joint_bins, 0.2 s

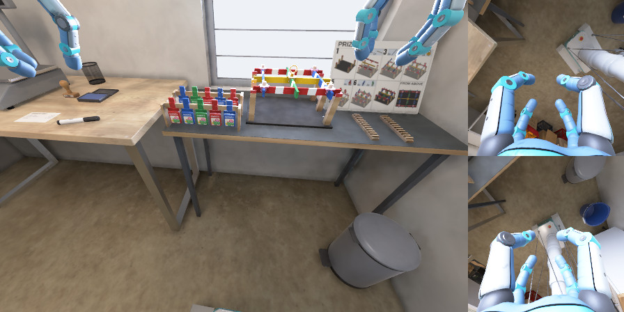R joints 93 51 -82 99 -79 83 50, 458 -160 1087, -1 1 -100, -96 -27 1, 48, tips 0 -31 123, 31 0 123, 0 31 123, -31 0 123. L joints 84 78 -78 126 -81 82 -22, 366 282 1082, 0 0 -100, 6 -100 0, 48, tips 0 31 123, 31 0 123, 0 -31 123, -31 0 123. Torso joints 533. Base. Head 8 42. Camera 158 12 1134, 73 10 -67, 14 -99 0

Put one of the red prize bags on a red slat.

128 128 128 129 128 128 129 98 128 128 128 128 128 128 128 128 128 128 128 128 128 129 128 129 128 128 128 97 128 128 128 128 128 128 128 128 128 128 128 128 128 132 126 138 128 128
